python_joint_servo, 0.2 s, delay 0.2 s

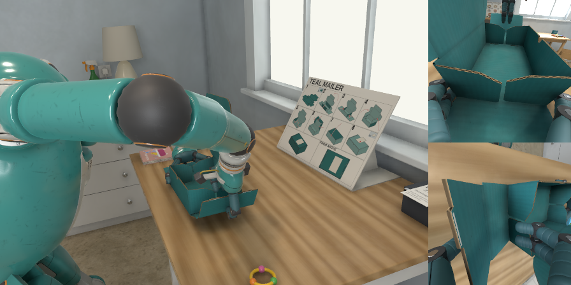R joints 94 81 -93 111 115 -43 -54, 451 -193 77, 2 49 -87, 2 87 49, 48, tips 0 -34 130, 12 31 131, -12 31 131. L joints 43 52 -40 90 124 -51 6, 460 88 23, 2 -92 -38, -100 -3 1, 126, tips 0 89 135, 12 -81 140, -12 -79 142. Torso joints 435. Base. Camera 179 -933 524, 31 89 -34, 93 -35 -7
right.servo_j([1.643, 1.413, -1.631, 1.936, 2.000, -0.748, -0.937])
right.gripper.move(0.048)
right.move_thumb(0.000, -0.034, 0.130)
right.move_index(0.012, 0.031, 0.131)
right.move_middle(-0.012, 0.031, 0.131)
left.servo_j([0.758, 0.908, -0.696, 1.578, 2.165, -0.897, 0.108])
left.gripper.move(0.126)
left.move_thumb(0.000, 0.089, 0.135)
left.move_index(0.012, -0.081, 0.140)
left.move_middle(-0.012, -0.079, 0.142)
torso.move(0.435)
base.move(0.000, 0.000, 0.000)

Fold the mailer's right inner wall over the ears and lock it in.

right.servo_j([1.554, 1.398, -1.484, 1.945, 2.252, -0.672, -1.101])
right.gripper.move(0.046)
right.move_thumb(0.000, -0.031, 0.129)
left.servo_j([0.760, 0.905, -0.699, 1.575, 2.165, -0.897, 0.112])
left.move_thumb(0.000, 0.075, 0.142)
left.move_index(0.012, -0.079, 0.141)
left.move_middle(-0.012, -0.053, 0.150)
